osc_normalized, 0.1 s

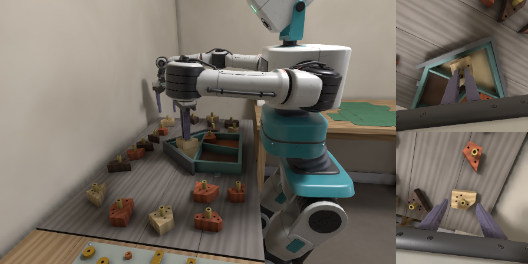R 620 -362 93, -1 0 -100, 99 12 -1, 72. L 428 12 102, 0 0 -100, 52 -85 0, 13. Base. Camera 235 804 452, 17 -91 -38, -99 -16 -4

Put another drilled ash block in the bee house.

[0.000, 0.000, 0.000, 0.000, 0.000, 0.000, -0.12, 0.000, 0.000, 0.000, 0.000, 0.000, 0.000, 0.99, 0.000, 0.000, 0.000]
